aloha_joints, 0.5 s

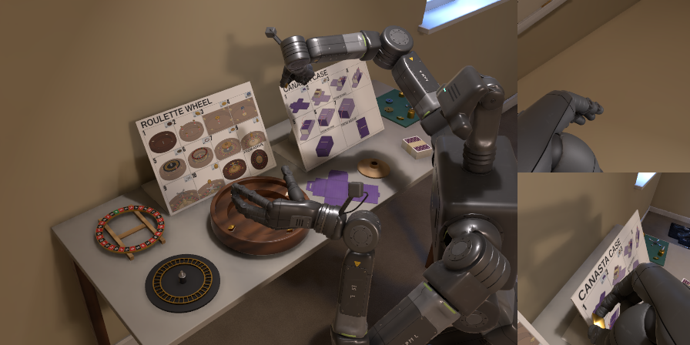R joints 139 45 -119 86 -104 115 -27, 537 -425 1095, 41 -23 -88, -48 -87 1, 3, tips 16 33 124, 16 57 125, 6 45 63, -10 43 56, -22 42 51. L joints 50 30 -4 142 22 -81 121, 486 197 1193, 69 -71 14, -72 -70 3, 96, tips 15 12 123, 21 -106 124, 4 -106 125, -13 -107 122, -28 -104 102. Torso joints 204. Base. Camera 326 994 1824, 16 -78 -60, -98 -21 1
[0.867, 0.519, -0.067, 2.480, 0.376, -1.411, 2.118, 1.00, 0.015, 0.012, 0.123, 0.021, -0.106, 0.124, 0.004, -0.106, 0.125, -0.013, -0.107, 0.122, -0.028, -0.104, 0.102, 2.423, 0.779, -2.081, 1.509, -1.812, 2.014, -0.478, 0.03, 0.016, 0.033, 0.124, 0.016, 0.057, 0.125, 0.006, 0.045, 0.063, -0.010, 0.043, 0.056, -0.022, 0.042, 0.051, 0.204, 0.000, 0.000, 0.000]

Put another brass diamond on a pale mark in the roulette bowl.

[0.866, 0.520, -0.066, 2.481, 0.377, -1.410, 2.118, 1.00, 0.015, 0.012, 0.123, 0.021, -0.106, 0.124, 0.004, -0.106, 0.125, -0.013, -0.107, 0.122, -0.028, -0.104, 0.102, 2.376, 0.409, -2.176, 1.335, -1.549, 1.947, -0.274, 0.00, 0.017, 0.039, 0.123, 0.016, 0.053, 0.124, 0.006, 0.044, 0.065, -0.010, 0.042, 0.058, -0.021, 0.041, 0.052, 0.204, 0.000, 0.000, 0.000]
